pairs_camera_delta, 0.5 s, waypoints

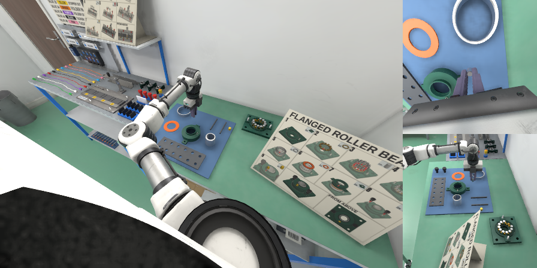R -43 -116 776, 0 64 77, 52 -66 55, 11. Base. Head 26 50. Camera 1438, 0 -64 -77

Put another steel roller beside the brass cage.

position x=+200 y=-4 z=-6 rotation rx=-0.2 ry=-6.3 rz=-8.5 grip=-4 | base forward=+0 left=+0 turn_left=+0.0 | head pan=-0.1 tilt=+0.0
